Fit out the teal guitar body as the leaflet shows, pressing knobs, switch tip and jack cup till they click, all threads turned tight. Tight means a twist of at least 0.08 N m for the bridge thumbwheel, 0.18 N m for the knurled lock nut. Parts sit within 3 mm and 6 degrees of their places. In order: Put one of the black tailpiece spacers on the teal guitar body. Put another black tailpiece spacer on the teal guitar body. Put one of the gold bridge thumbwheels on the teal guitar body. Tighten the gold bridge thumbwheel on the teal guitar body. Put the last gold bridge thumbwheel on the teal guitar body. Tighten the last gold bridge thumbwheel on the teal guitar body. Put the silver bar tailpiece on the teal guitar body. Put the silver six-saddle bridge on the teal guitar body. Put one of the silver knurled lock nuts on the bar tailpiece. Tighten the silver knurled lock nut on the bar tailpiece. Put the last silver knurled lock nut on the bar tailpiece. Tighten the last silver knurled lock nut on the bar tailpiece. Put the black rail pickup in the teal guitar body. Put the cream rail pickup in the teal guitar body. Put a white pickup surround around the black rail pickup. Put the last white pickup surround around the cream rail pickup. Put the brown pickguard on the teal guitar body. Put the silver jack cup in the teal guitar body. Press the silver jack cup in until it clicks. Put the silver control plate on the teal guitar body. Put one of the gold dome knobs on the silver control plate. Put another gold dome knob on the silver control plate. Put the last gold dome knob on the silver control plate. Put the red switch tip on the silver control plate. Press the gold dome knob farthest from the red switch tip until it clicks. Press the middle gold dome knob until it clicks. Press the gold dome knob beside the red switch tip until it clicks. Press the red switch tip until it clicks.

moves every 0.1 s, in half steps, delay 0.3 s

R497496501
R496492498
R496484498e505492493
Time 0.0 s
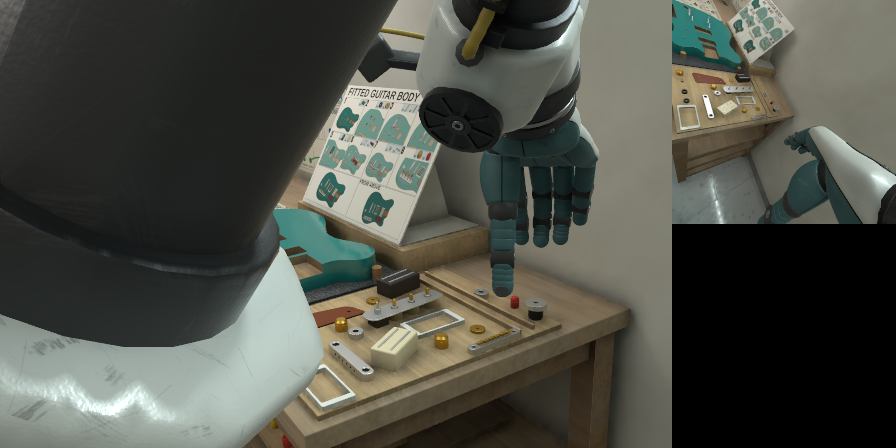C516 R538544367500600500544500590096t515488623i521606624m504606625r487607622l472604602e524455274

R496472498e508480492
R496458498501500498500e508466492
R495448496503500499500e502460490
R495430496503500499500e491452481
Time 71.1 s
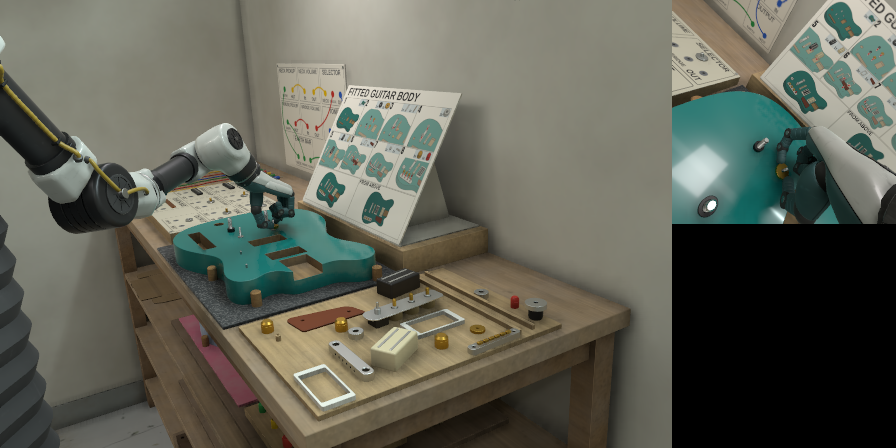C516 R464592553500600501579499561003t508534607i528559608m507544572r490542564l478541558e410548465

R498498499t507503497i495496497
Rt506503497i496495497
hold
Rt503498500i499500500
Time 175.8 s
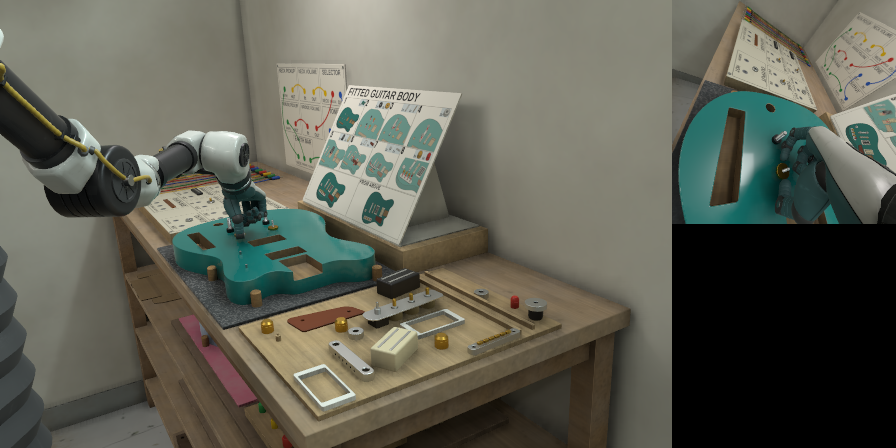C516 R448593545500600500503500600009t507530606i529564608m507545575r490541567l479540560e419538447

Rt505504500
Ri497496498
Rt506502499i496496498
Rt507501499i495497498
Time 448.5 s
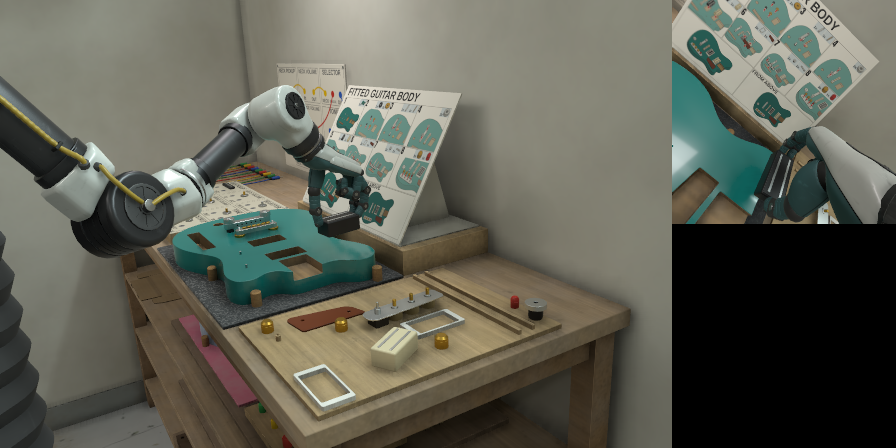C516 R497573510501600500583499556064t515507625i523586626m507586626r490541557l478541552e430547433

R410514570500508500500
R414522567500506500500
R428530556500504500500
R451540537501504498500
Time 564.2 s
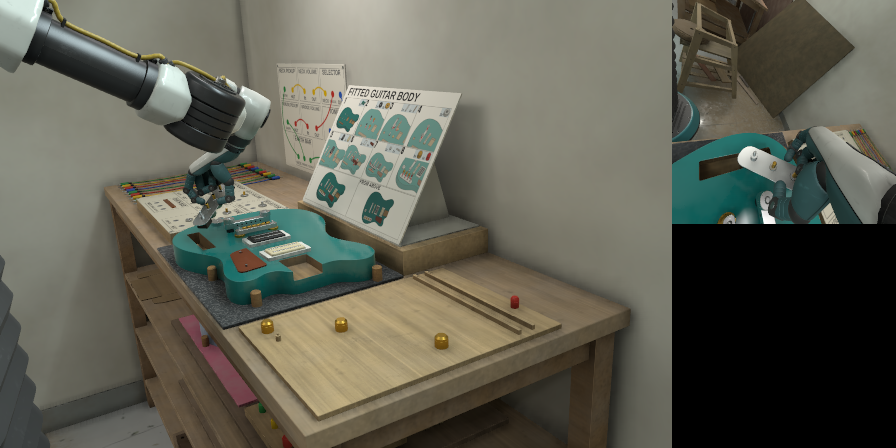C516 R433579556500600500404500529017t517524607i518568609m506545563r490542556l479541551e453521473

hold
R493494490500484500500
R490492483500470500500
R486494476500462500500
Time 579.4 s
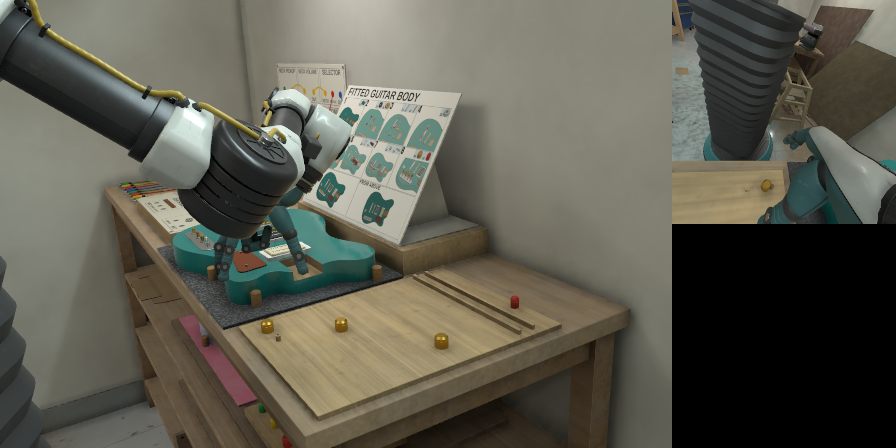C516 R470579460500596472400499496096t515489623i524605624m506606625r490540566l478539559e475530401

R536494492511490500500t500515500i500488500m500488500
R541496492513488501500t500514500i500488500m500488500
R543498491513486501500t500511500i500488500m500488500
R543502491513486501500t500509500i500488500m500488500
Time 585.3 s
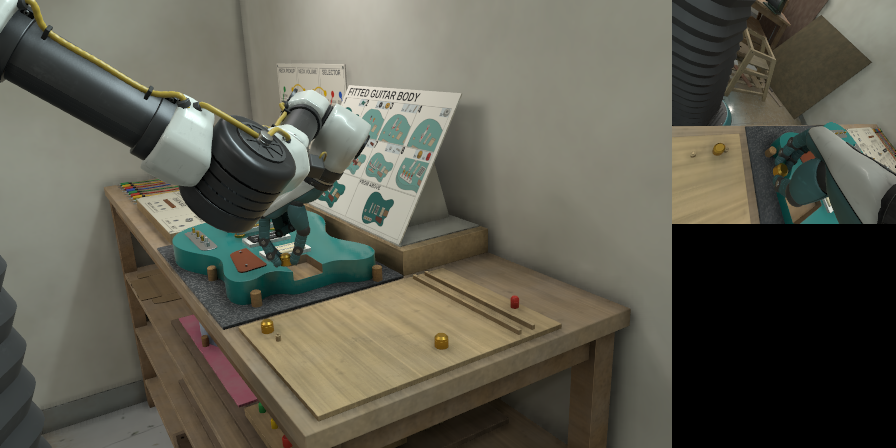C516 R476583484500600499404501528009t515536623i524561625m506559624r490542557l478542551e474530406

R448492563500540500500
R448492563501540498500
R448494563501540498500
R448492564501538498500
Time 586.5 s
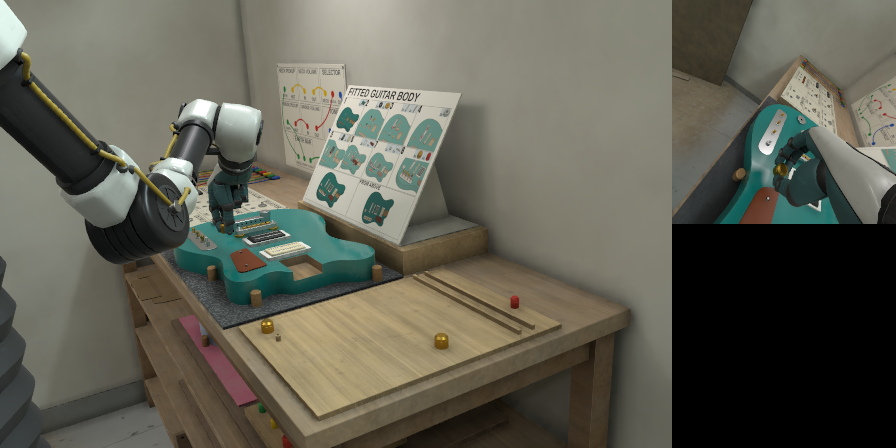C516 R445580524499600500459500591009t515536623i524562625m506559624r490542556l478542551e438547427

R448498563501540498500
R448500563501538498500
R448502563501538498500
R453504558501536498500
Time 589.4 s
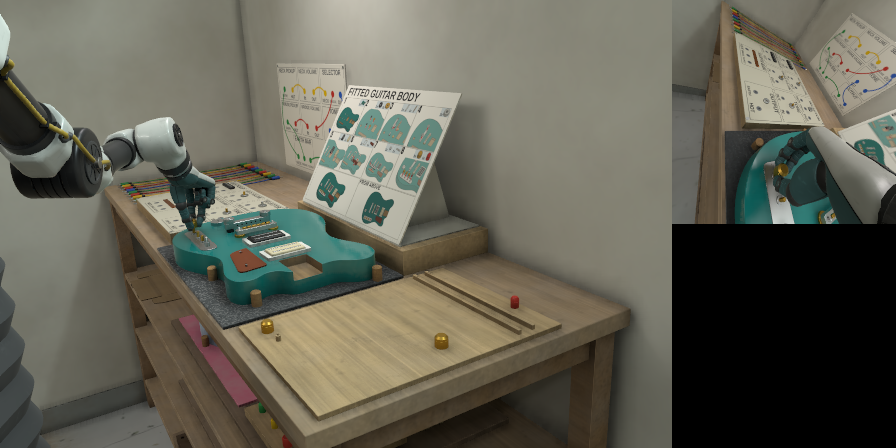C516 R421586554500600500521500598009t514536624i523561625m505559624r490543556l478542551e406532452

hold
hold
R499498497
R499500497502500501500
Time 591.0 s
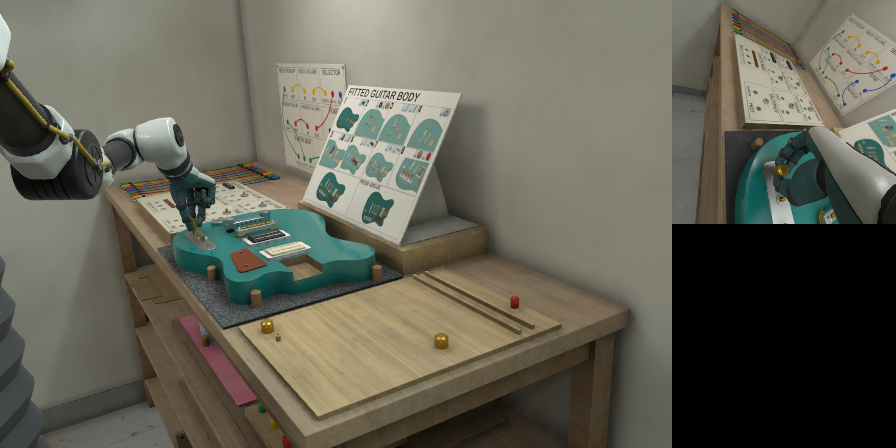C516 R421586554500600500521500598009t514536624i523561625m505559624r490543556l478542551e406533451

R497488497
R498486499t502513495
hold
R496494498499500497500
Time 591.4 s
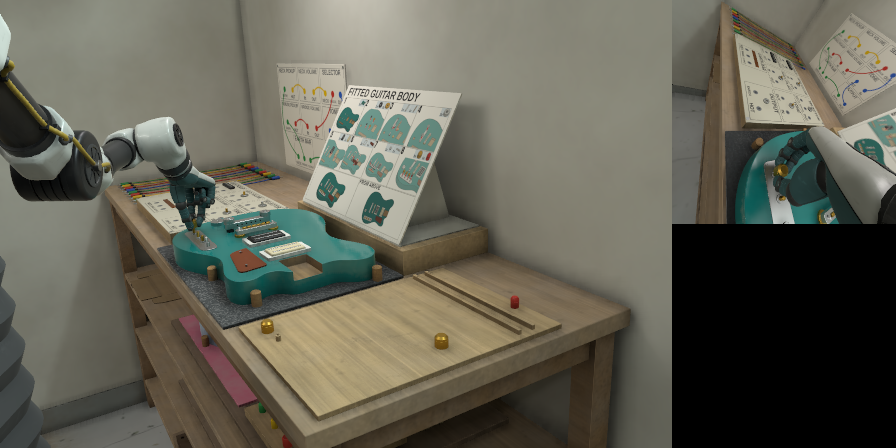C516 R421586554500600500521500598009t514536624i523561625m505559624r490543556l478542551e406533451

R496498498
R496500498
R499502497
R499506497
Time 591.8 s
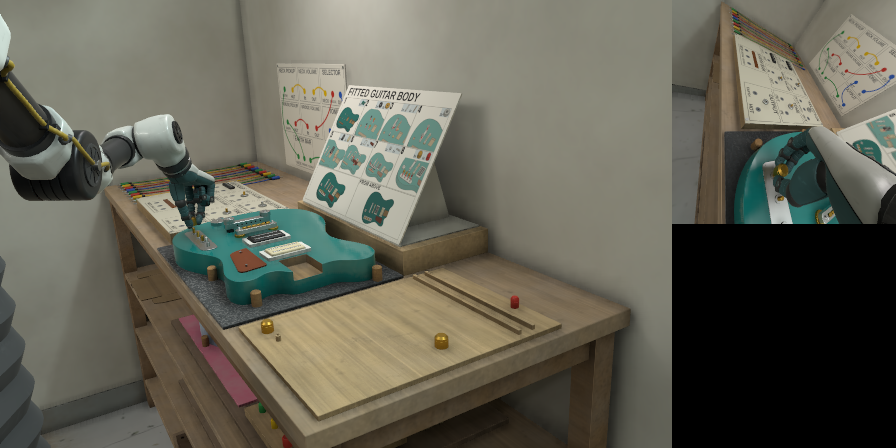C516 R421585554501600500521500598009t514536623i523561625m505559624r490543556l478542551e406533451

R499506497
R498506499
R499508497
R499496497
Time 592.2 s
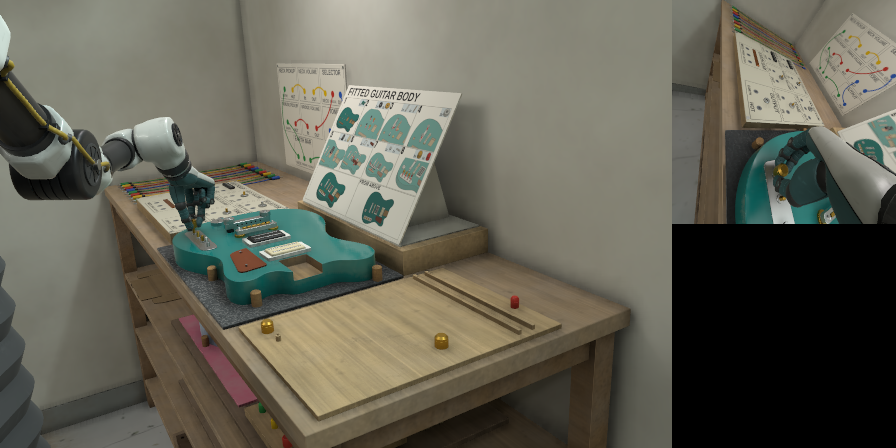C516 R421587554501600500521500598009t515536623i523561625m505559624r490543556l478542551e406533451

hold
hold
hold
hold
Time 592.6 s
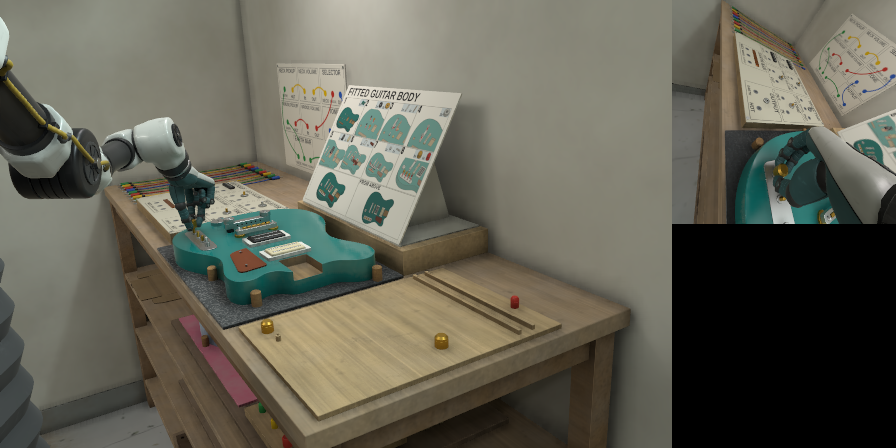C516 R421586554501600500521500598009t515536623i523561625m505559624r490543556l478542551e406532451

hold
hold
R496500498501500503500
R496502498
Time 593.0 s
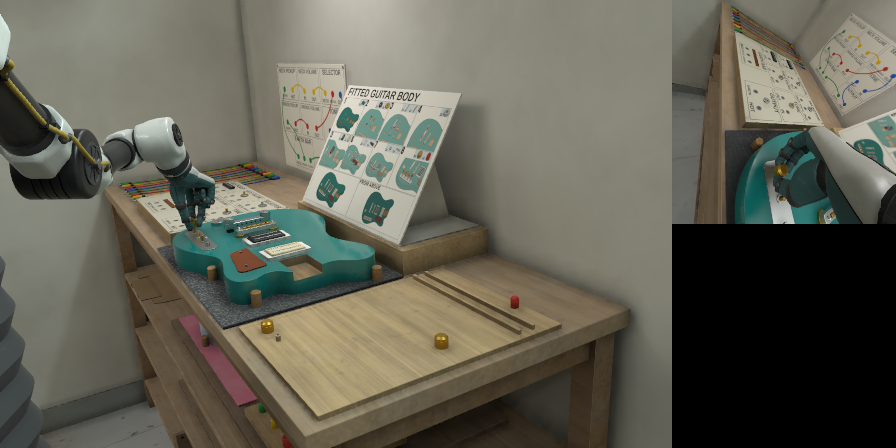C516 R421586554501600500521500598009t515536623i523561625m505559624r490543556l478542551e406532451

R497506497
R497508497
Ri499491497m501497499
R496496498
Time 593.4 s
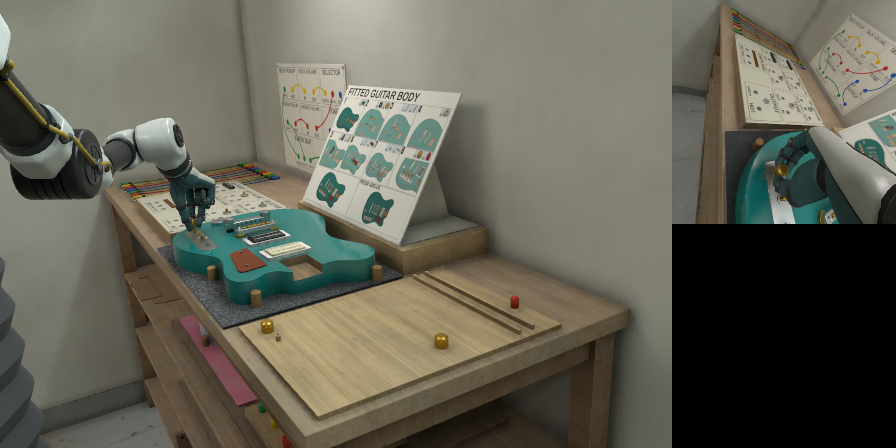C516 R421587554499600500521500598009t515536623i523561625m505558624r490543556l478542551e406532451

hold
hold
R499498497
hold
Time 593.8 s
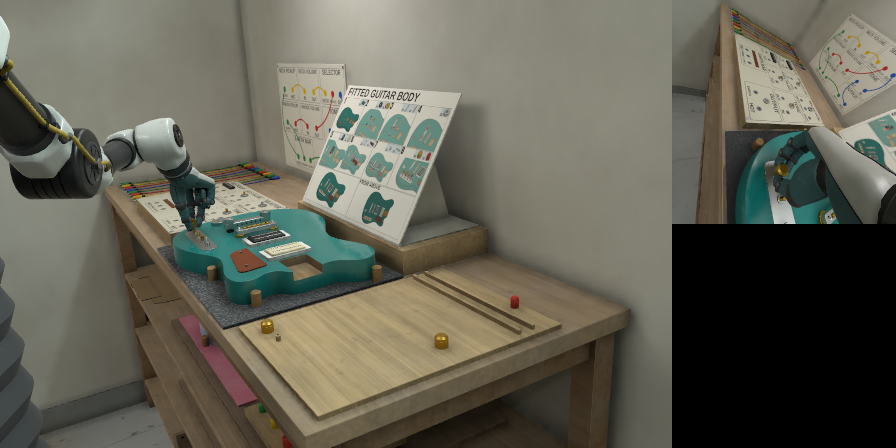C516 R421587554499600500521500598009t515536623i524561625m506559624r490543556l478542551e406532451

hold
R497496497
R497490497
R497486497
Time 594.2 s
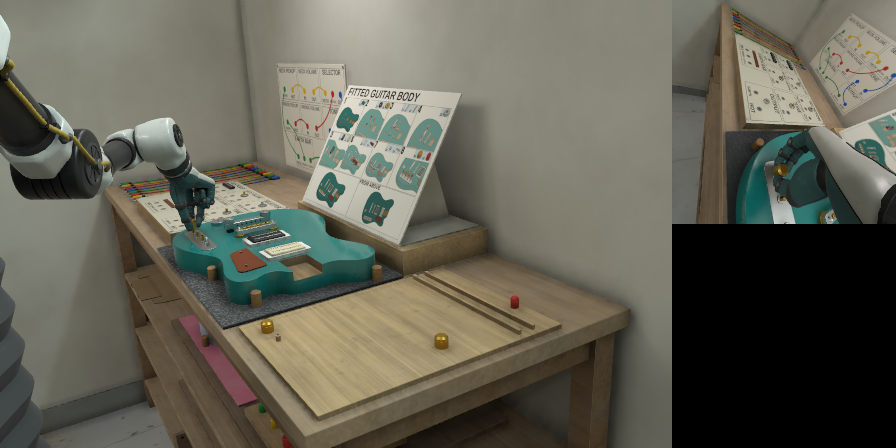C516 R421587554499600500521500598009t515536623i524561625m506559624r490543556l478542551e406532451

R498486499
R498492499499500497500
hold
R496498498
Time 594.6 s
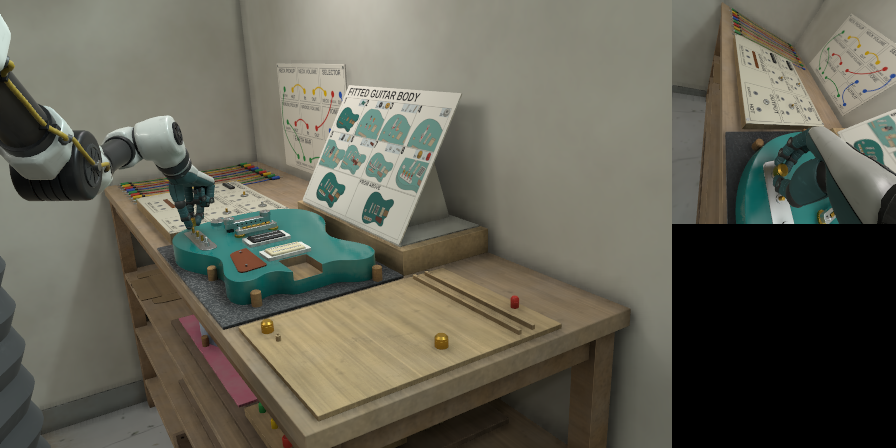C516 R421585554499600500521500598009t515536623i524561625m506559624r490543556l478542551e406533451

R497500497
R499504497
R499506497
R498506499
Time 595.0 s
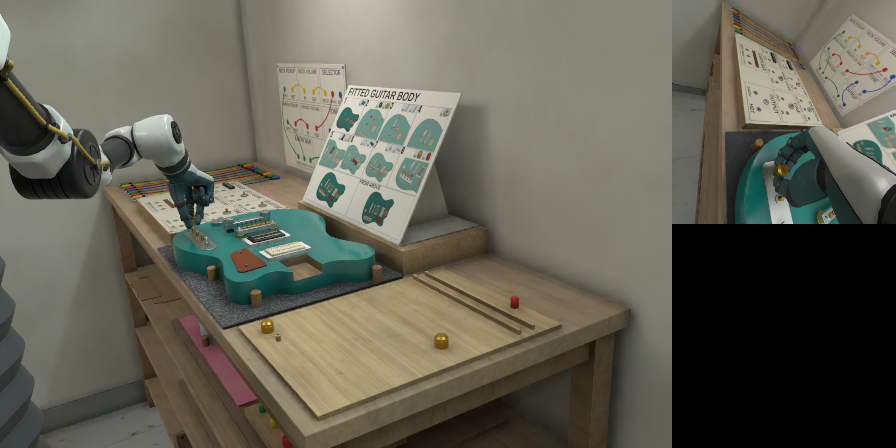C516 R421585554500600500521500598009t515536623i524561625m506559624r490543556l478542551e406532451

R498506499
R499496497
Rt503513496i498491497m500496499
hold
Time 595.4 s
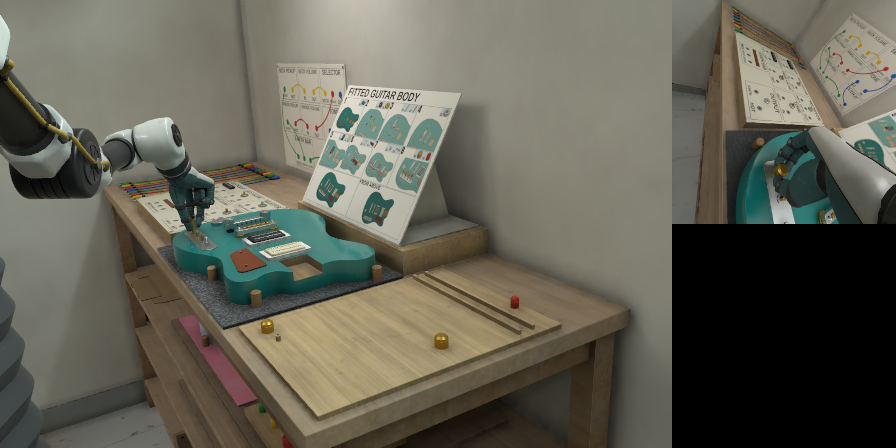C516 R421587554501600500521500598009t515536623i524561625m506559624r490543556l478542551e406532451

hold
hold
hold
hold
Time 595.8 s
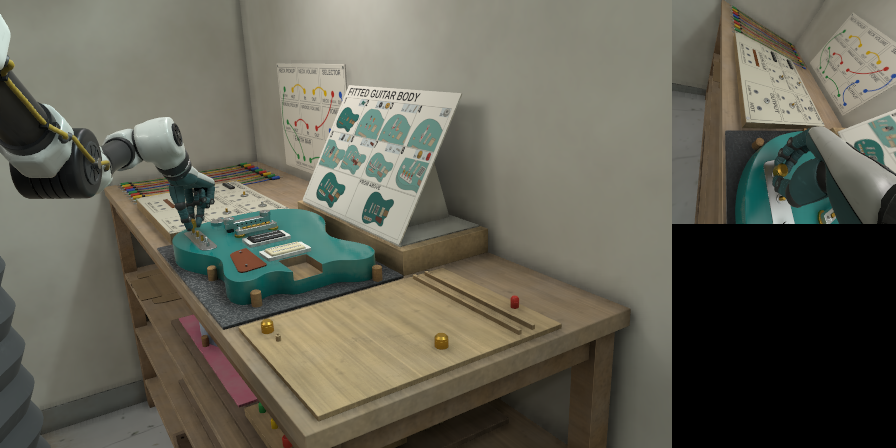C516 R421586554500600500521500598009t515535624i524561625m506559624r490543556l478542551e406532451

R496500498
R496500498502498501500
R496502498
R498504499
R498506499
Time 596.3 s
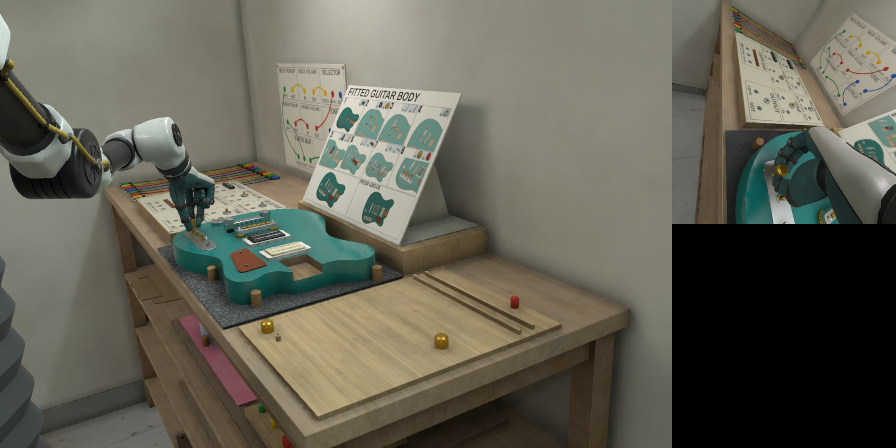C516 R421587554500600500521500598009t516535624i524561625m506559624r490543556l478542551e406532451

R498496499
hold
hold
hold
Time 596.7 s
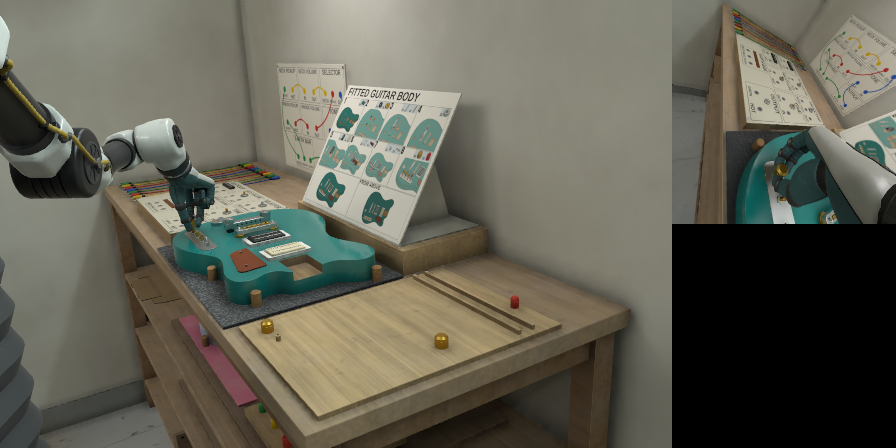C516 R421587554500600501520499598009t516535624i524560625m506558624r490543556l478542551e406532452

R497498497
hold
hold
R497496497
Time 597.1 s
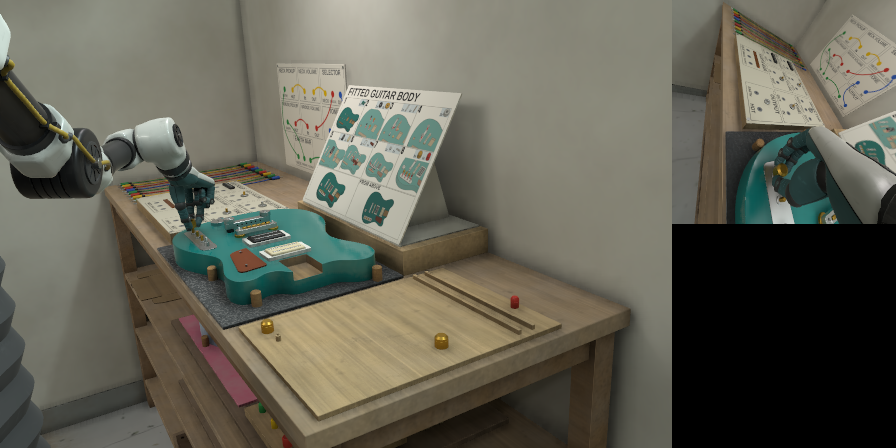C516 R421587554500600500520500598009t516535624i524561625m506558624r490543556l478542551e406532451

R497490497
R497486497
R499486497500502500500t501513496i497490497
hold
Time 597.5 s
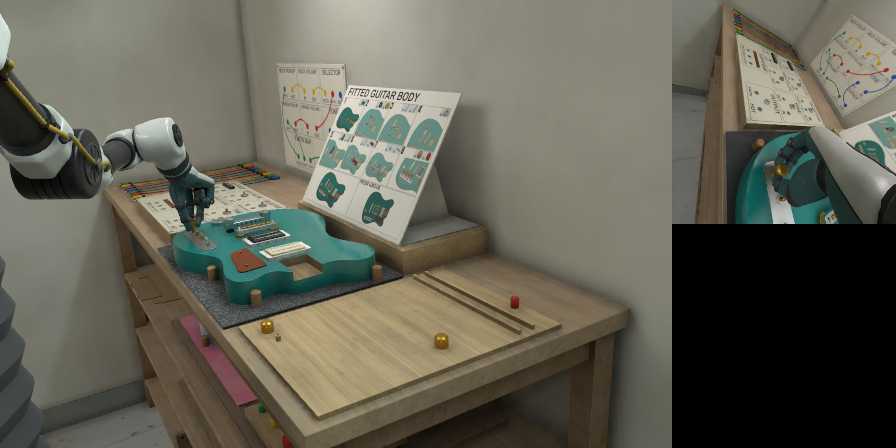C516 R421586554500600500520500598009t516535624i524561625m506559624r490543556l478542551e406532451

R497496497
R496498498
R496502498
R498502499
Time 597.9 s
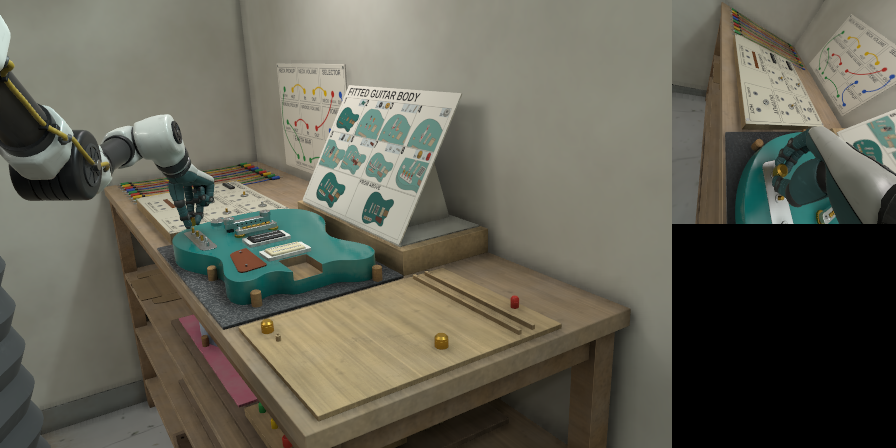C516 R421585554500600500521500598009t515535624i523561625m506559624r490543556l478542551e406533451

R499504497
R499506497
R499506497
R499496497
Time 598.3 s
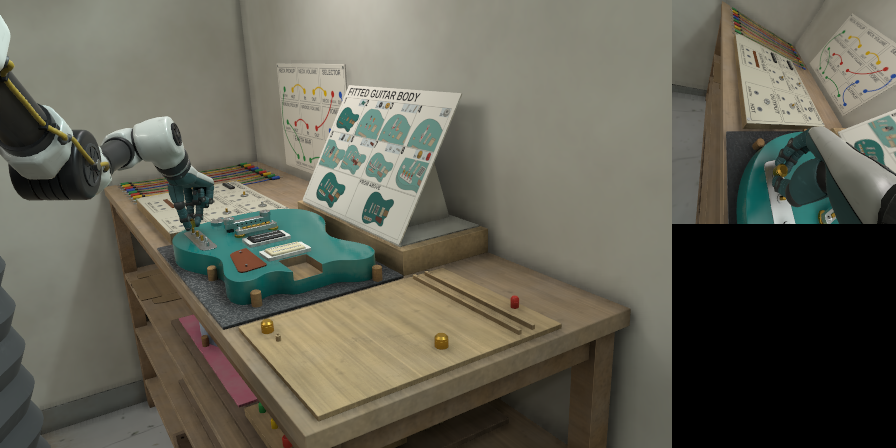C516 R420586554500600500521500598009t515535624i523561625m506559624r490543556l478542551e406533451

hold
hold
hold
Rt500514495i499490496m500497499
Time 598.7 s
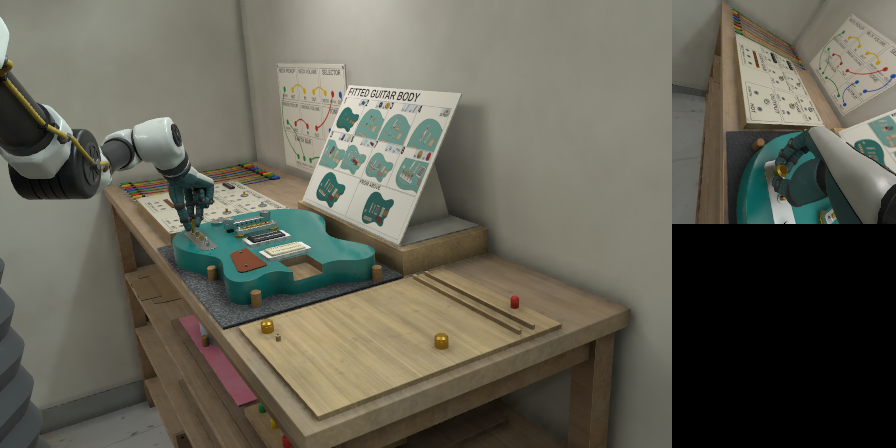C516 R421586554500600500521500598009t515535624i523561625m506558624r490543556l478542551e406532451

hold
hold
hold
R498500499
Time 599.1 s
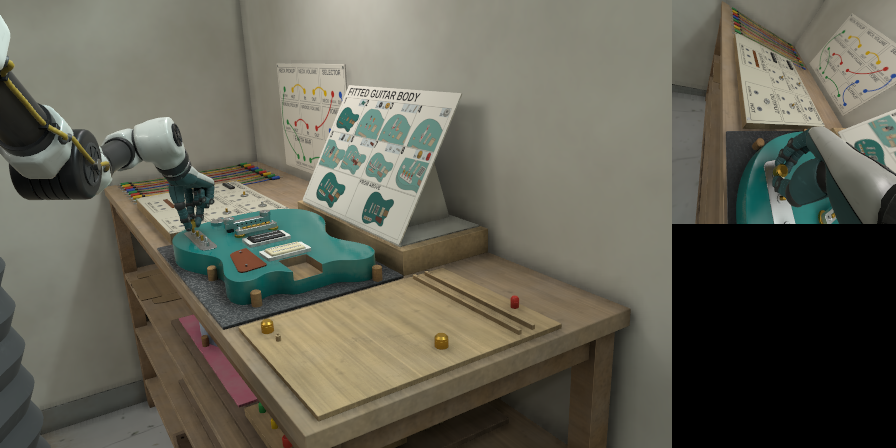C516 R421586554500600500521500598009t515535624i524560625m506559624r490543556l478542551e406532451

R498502499
R499504497
R497506497
R497508497t503514496i498492497
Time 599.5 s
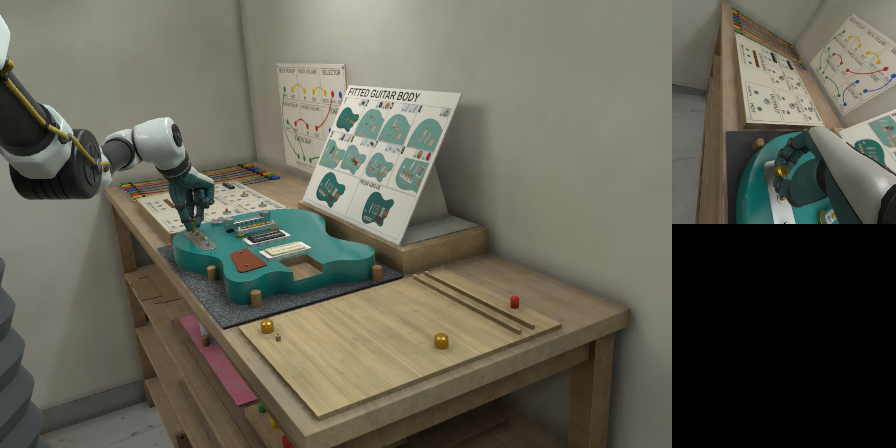C516 R421587554500600500521500598009t514535624i524559624m506559624r490543556l478542551e406532451

R498496499
hold
hold
hold
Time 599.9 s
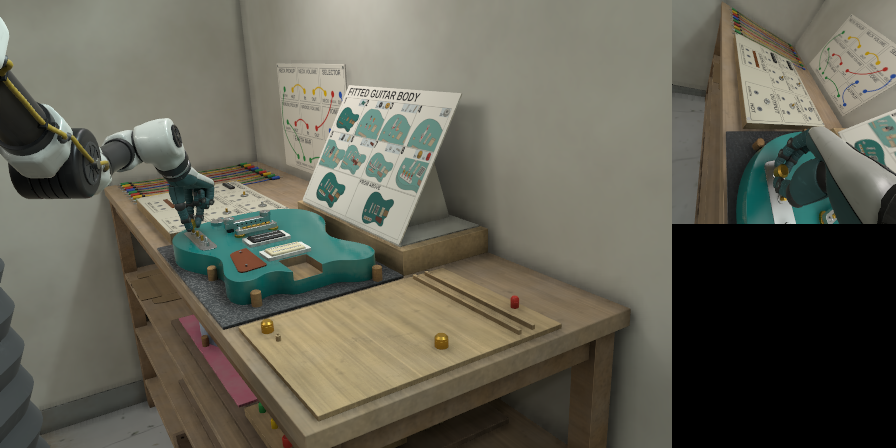C516 R421587554500600501521499598009t514535624i524559624m506558624r490543556l478542551e406532451

hold
R497498497
hold
R497494497
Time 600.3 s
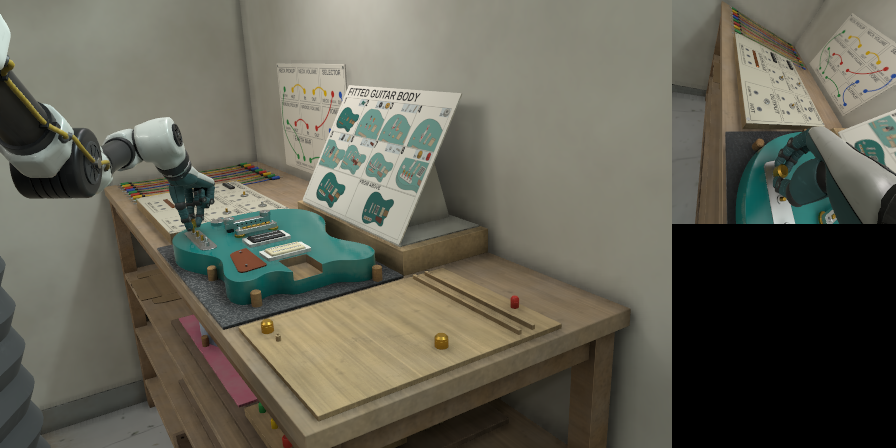C516 R421586554500600500521500598009t514535624i524560624m506559624r490543556l478542551e406532451

R497488497
R497486497
hold
R497496497
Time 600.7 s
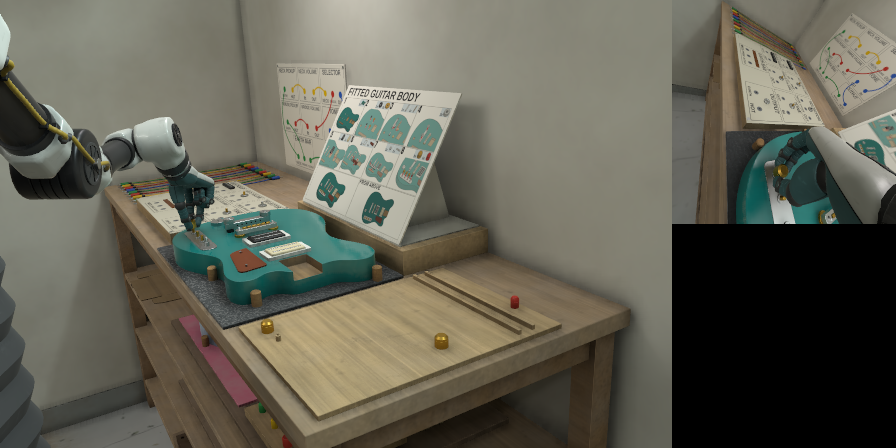C516 R421586554500600500521500598009t514535624i524560624m506559625r490543556l478542551e406532451

R497498497t504514495
R499500497
R499504497
R498506499
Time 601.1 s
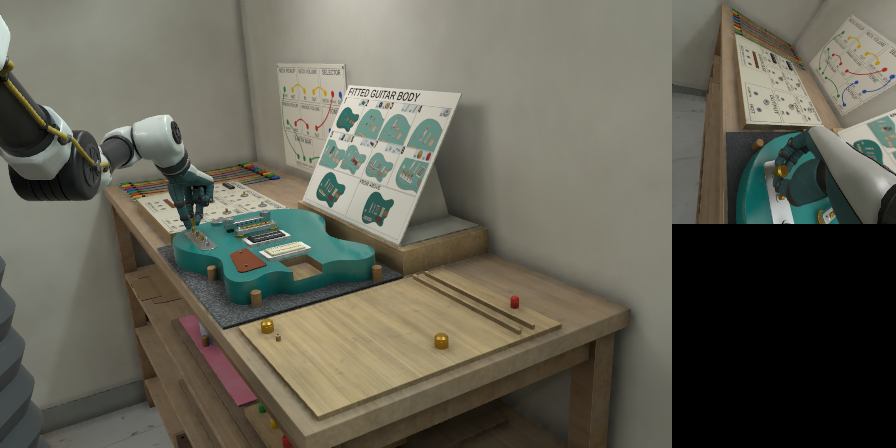C516 R420585554500600500521500598009t514535624i524560624m506559625r490543556l478542551e406533451

R498506499t501508498i499493498m500499499
R499506497t501509497m500499499
R498496499t501512496i498492497m500498499
R499496497t501514495
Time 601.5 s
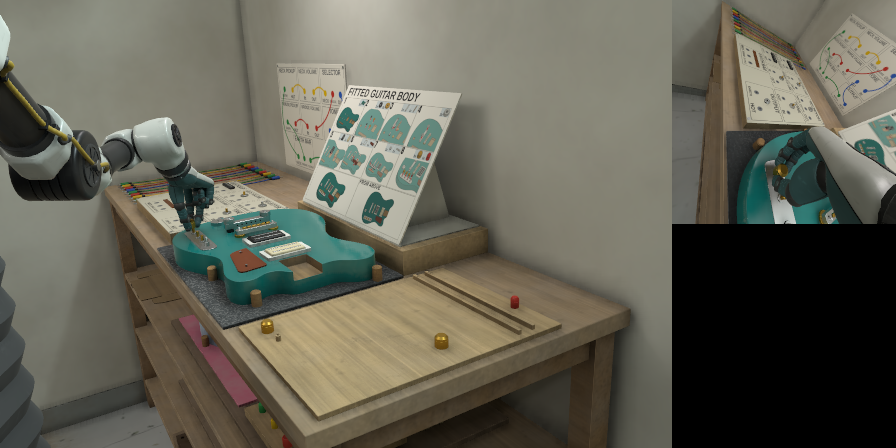C516 R420587554500600500521500598009t516535624i524561625m506559624r490543556l478542551e406533451

Rt501513496m500497499
hold
hold
hold
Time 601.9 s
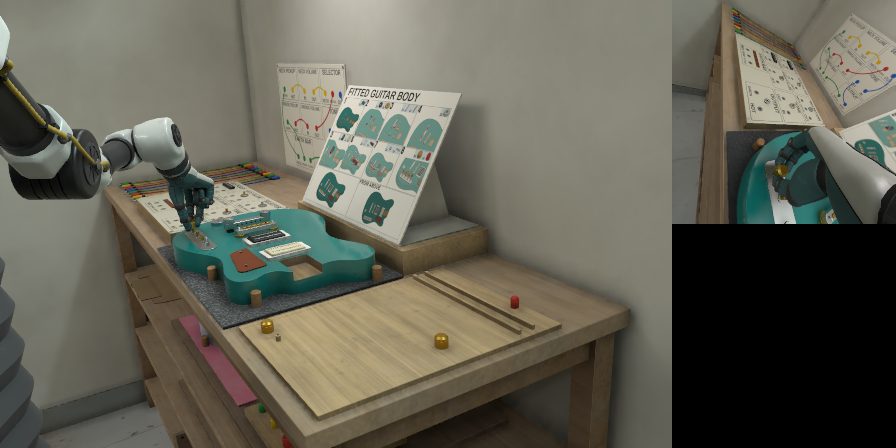C516 R420587554500600500521500598009t515535624i523561624m506559624r490543556l478542551e406532451

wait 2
R499500497498500499500
R499502497
R499504497t501513496i499491497
R499508497
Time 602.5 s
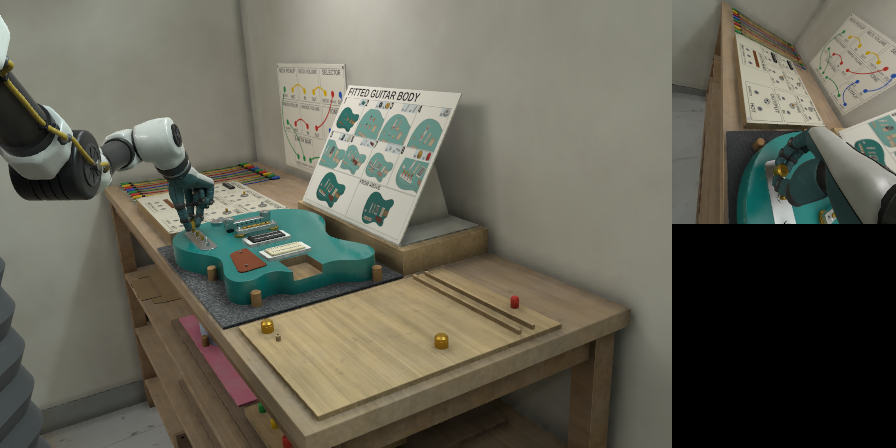C516 R421587554500600500521500598009t515535624i523561624m506559624r490543556l478542551e406532451

R499508497
R499496497500500500500
hold
hold
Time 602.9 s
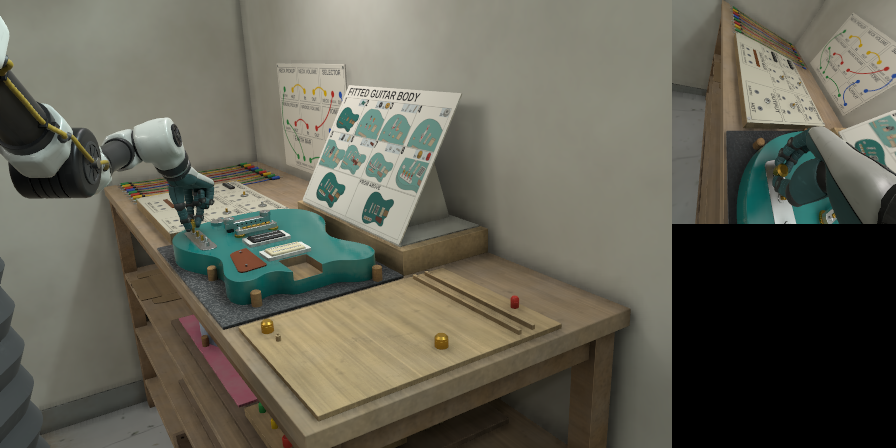C516 R421587554500600500521500598009t515535624i524560624m506559623r490543556l478542551e406532452

hold
hold
hold
hold
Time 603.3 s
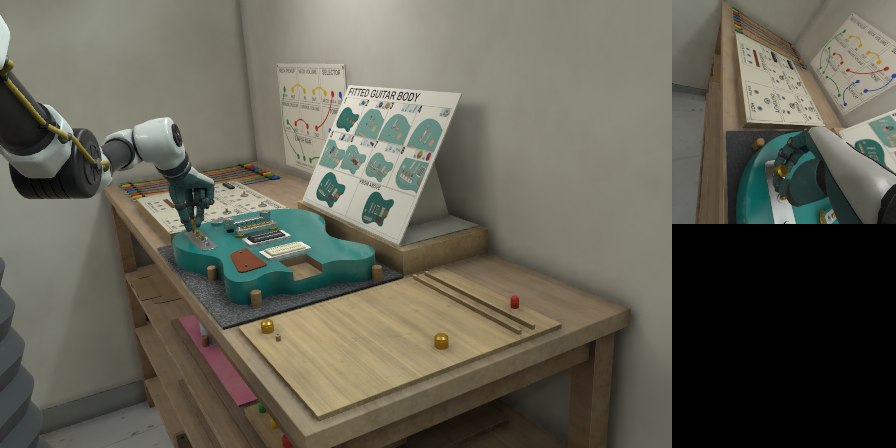C516 R421587554500600500521500598009t515535624i524560624m506559624r490543556l478542551e406532451

R497494497
R499492497
R503494499499500506500
R504494500500500511500
R503496499t503514495
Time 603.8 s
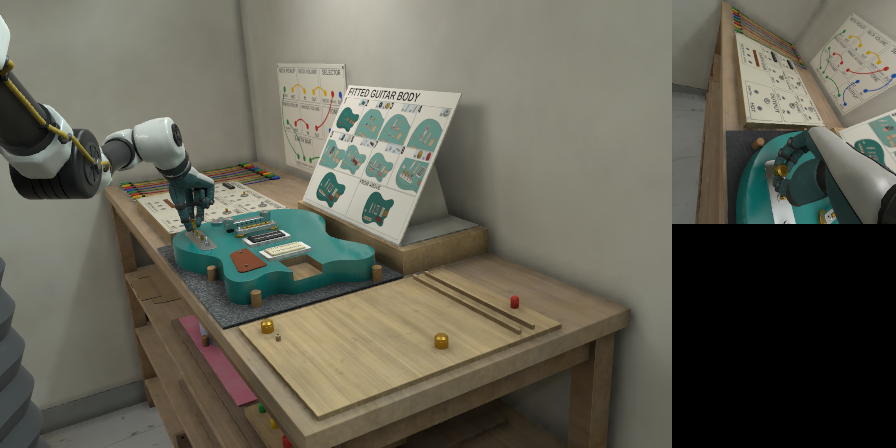C516 R421586554500600500521500598009t515535624i524560624m506559624r490543556l478542551e406532451

hold
R499500497
R498502499
R497506497
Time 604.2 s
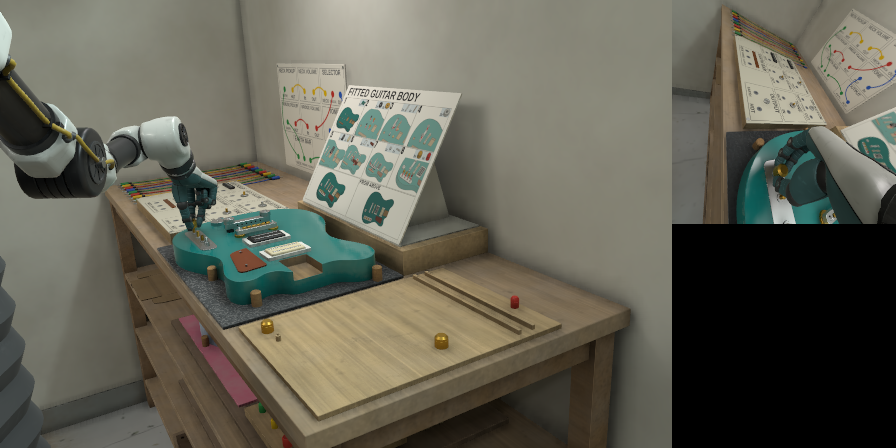C516 R421586554495600499521502598009t515536624i524560624m506559624r490543556l478542551e407532452

R496504498
R497504497
R498504499
R499504497
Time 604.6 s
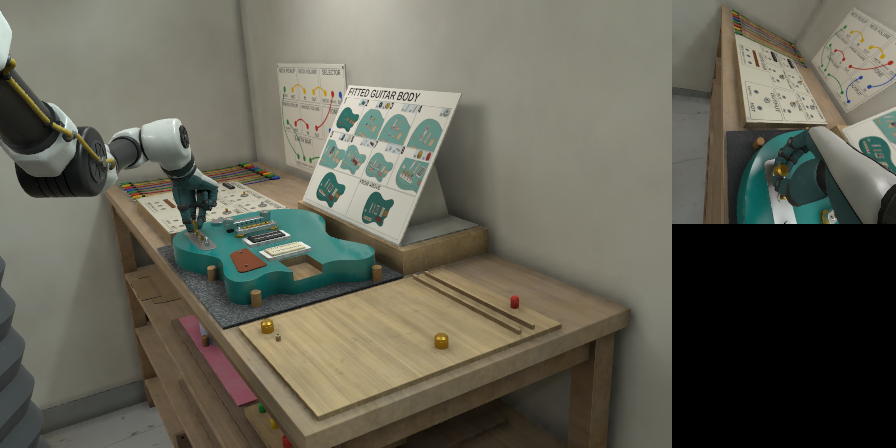C516 R421587554495600499521502598009t515536624i524561624m506559624r490543556l478542551e407532452

R499502497
R499502497
hold
R499496497
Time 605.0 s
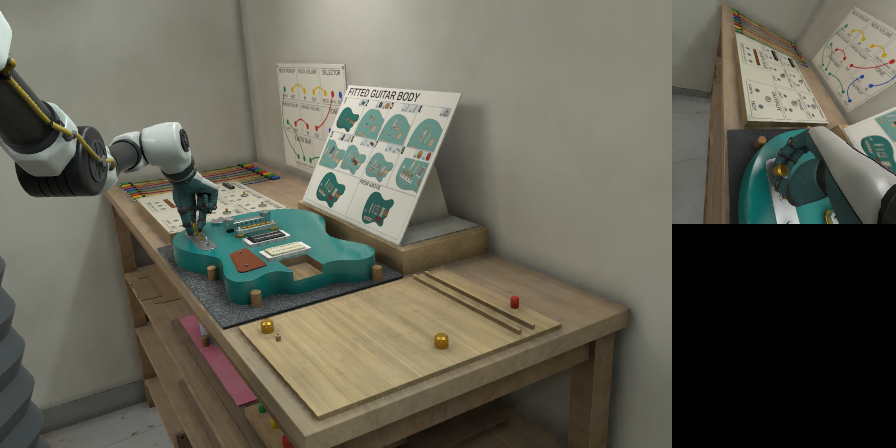C516 R421589554495600499521502598009t515536624i524561624m506559624r490543556l478542551e407532452

R499496497500500500500
hold
hold
hold
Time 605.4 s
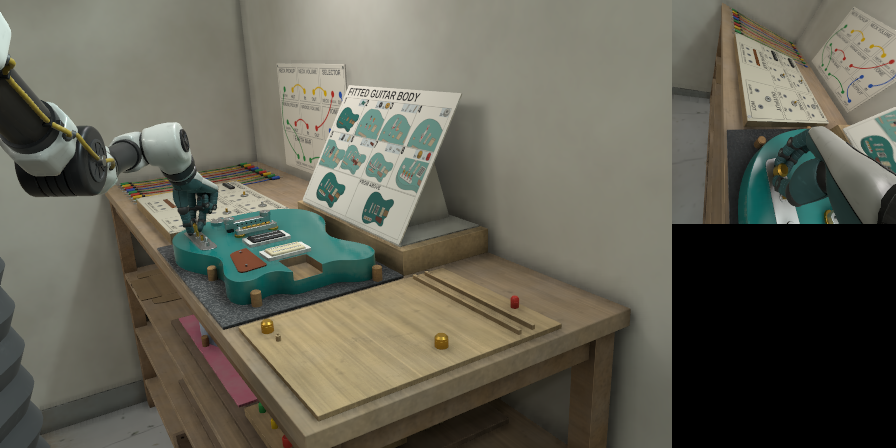C516 R421589554495600499521502598009t515536624i524561624m506559624r490543556l478542551e408532452

hold
Rt501507498i499495499m500498500
Rt500501500i500499500m500499500
Rt500498500i500502500m500502500
Rt500497500i500503500m500504500
hold
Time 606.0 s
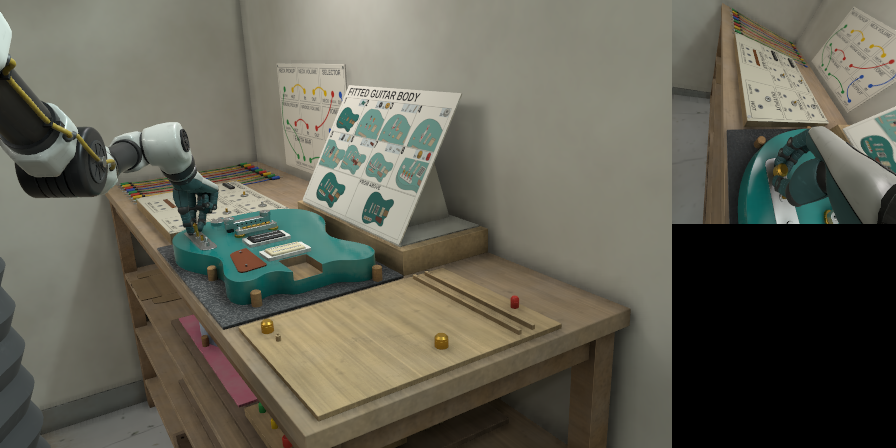C516 R421589554495600500521501598010t515535624i524561625m506559625r490543556l478542551e408532452

Rm500502500
R496496498t500497500r500499502l500499501
Rt500497500m500501500r500497503l501498505
R496488498i499500500r500498506l500499504
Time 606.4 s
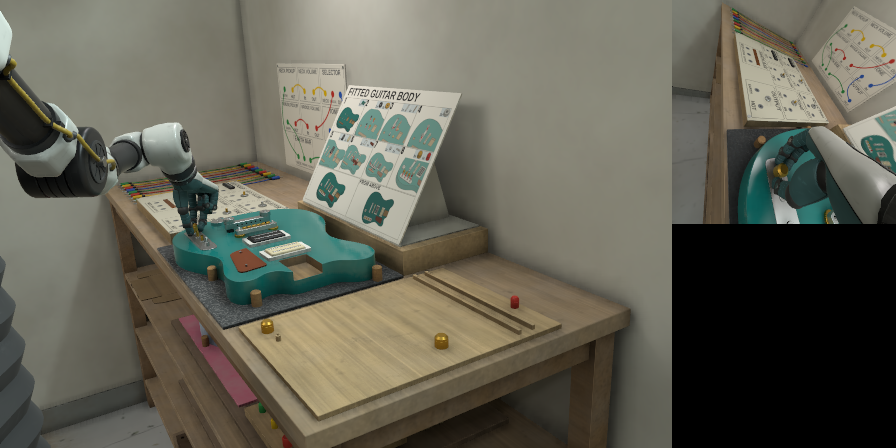C516 R421589554495600499521502598016t515532624i525564625m506563625r490543556l478542551e408532452

R499470497t500498500r500499504l501498504
R502456501500506500500i499501500m500501500l501499505
R507456503500516500500r500500502
R514462504501526498500r500500502
R520478494501534498500r500500502
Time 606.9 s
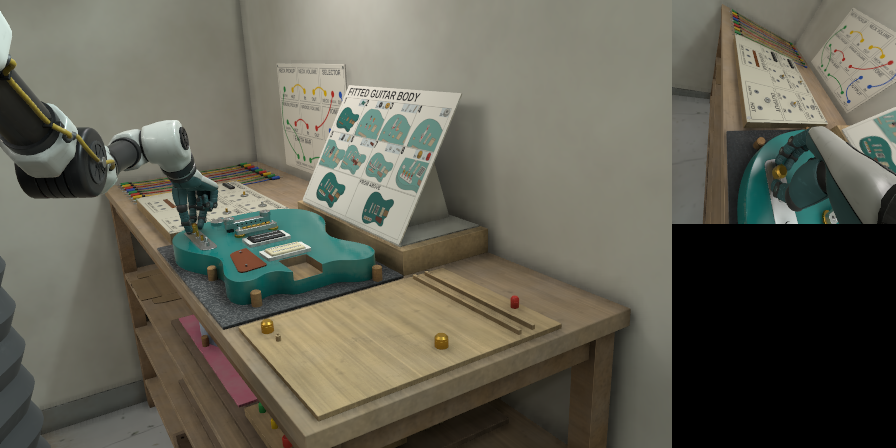C516 R421587554495600499521501598020t515529624i524564625m506564625r490540561l478540555e407532451

R526488481501538498500m500500501r500500502
R530494467499538497500r500500502
R531494459499538497500r500500502
R533496449498538499500
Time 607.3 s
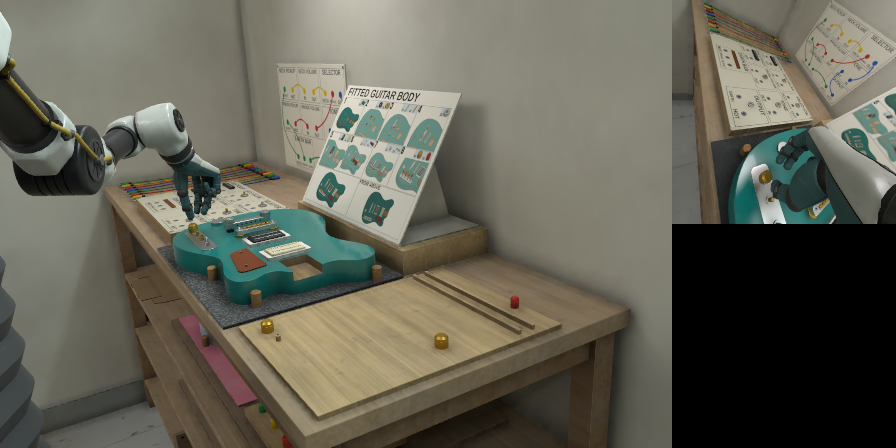C516 R424580555496600501537501593021t515529624i523565625m506565625r490540563l479539559e407532452

R536498437498538499500
R538498429499538497500
R540500419499538497500
R541500411499538497500
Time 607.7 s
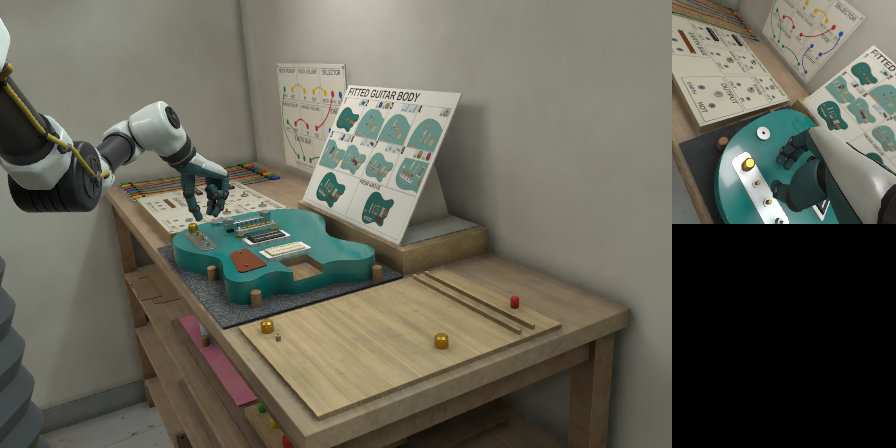C516 R432580545497600501564501577021t515529624i523565625m506565626r490540566l479539559e407539445

R542500405498536499500
R542502400498536499500
R541504398498534499500
R541504398498532499500
